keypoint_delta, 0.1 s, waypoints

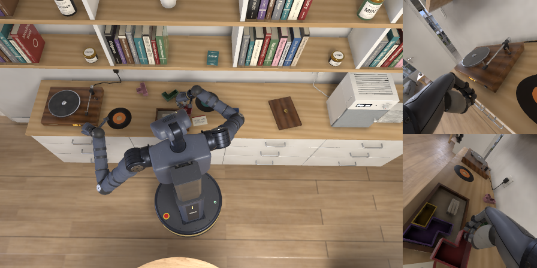R -127 1730 1021, 2 100 -1, -97 2 23, 0, tips 15 40 124, 24 53 125, 6 54 125, -10 42 56, -22 42 51. L -702 1712 829, -11 97 22, 86 21 -47, 0, tips 15 -45 123, 24 -51 125, 6 -51 124, -10 -43 56, -22 -42 51. Base. Camera 1829, 0 91 42, 100 0 0

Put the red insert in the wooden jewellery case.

R487504496499501503498501500t502515494i498493497m500494497r501500500l500500500 L500500500t502488495i498507498m500505498r501501500l500500500 B500500501
